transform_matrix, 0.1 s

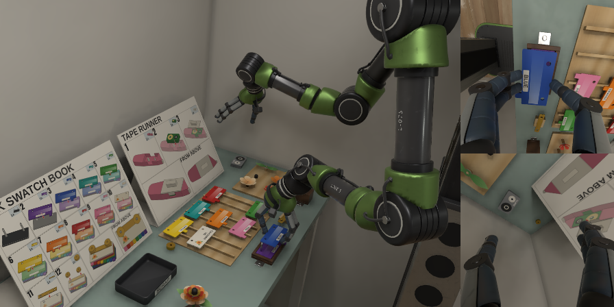R 617 -268 1032, 43 -4 -90, 53 82 22, 126, tips 0 -75 146, 12 74 147, -12 74 147. L 300 92 889, 0 0 -100, 100 1 0, 41, tips 0 28 145, 12 -30 146, -12 -31 146. Base. Camera -7 1119 1675, 37 -81 -46, -88 -46 9
right matrix: -0.732 0.526 0.433 0.617 0.568 0.822 -0.040 -0.268 -0.377 0.216 -0.901 1.032; gripper: 0.126; thumb: 0.000 -0.075 0.146; index: 0.012 0.074 0.147; middle: -0.012 0.074 0.147
left matrix: -0.006 1.000 0.000 0.300 1.000 0.006 0.003 0.092 0.003 0.000 -1.000 0.889; gripper: 0.041; thumb: 0.000 0.028 0.145; index: 0.012 -0.030 0.146; middle: -0.012 -0.031 0.146
base: 0.000 0.000 0.000

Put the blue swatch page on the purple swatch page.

left matrix: -0.011 1.000 -0.001 0.306 1.000 0.011 -0.002 0.089 -0.002 -0.001 -1.000 0.885; gripper: 0.026; thumb: 0.000 0.018 0.143; index: 0.012 -0.021 0.144; middle: -0.012 -0.021 0.144
